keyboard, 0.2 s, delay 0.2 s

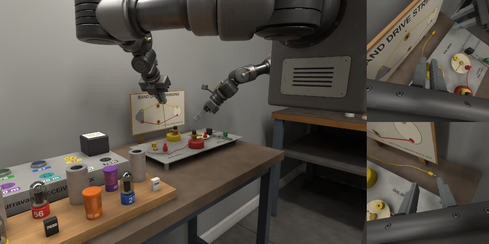R 64 216 1106, -70 70 11, 16 0 99, 35. L -88 110 951, 24 75 61, 93 0 -36, 9. Base. Camera 309, 0 21 98, 100 0 0

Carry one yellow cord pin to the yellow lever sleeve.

L> d28 r23 w27 i1 x9
